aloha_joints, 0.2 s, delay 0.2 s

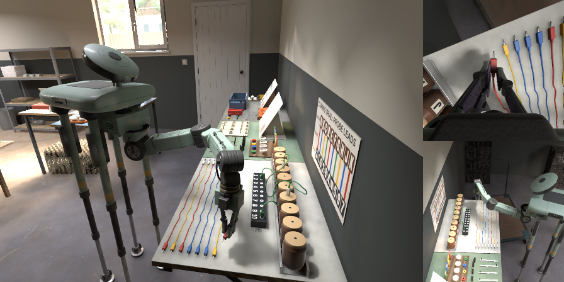R joints -18 106 91 66 -109 -90 41, 831 -198 912, 1 -11 -99, -100 -1 -1, 11. Torso joints 601. Base. Camera 1137 -780 1501, -49 79 -38, 86 51 -3
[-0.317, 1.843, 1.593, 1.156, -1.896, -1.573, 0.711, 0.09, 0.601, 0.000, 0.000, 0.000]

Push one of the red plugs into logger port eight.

[-0.236, 1.906, 1.570, 0.981, -1.854, -1.753, 1.087, 0.00, 0.602, 0.000, 0.000, 0.000]
